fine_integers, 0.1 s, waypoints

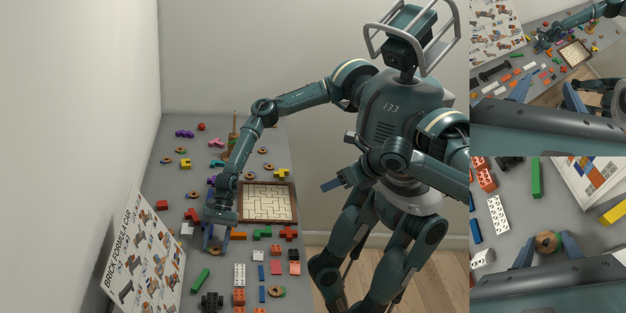R 617 -63 17, 38 48 -79, 78 -62 0, 52. L 419 235 394, 24 -66 -71, -94 -34 0, 62. Base. Camera 1148 1181 1135, -37 -78 -50, -91 41 3
61691,-6327,1655,-24615,-11840,-8428,5196,41852,23464,39444,20919,-14720,8657,6153,0,0,0

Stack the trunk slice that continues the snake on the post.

61691,-6327,1655,-24691,-11711,-8482,4403,41842,23452,39519,20746,-14832,8620,6153,-5,24,6
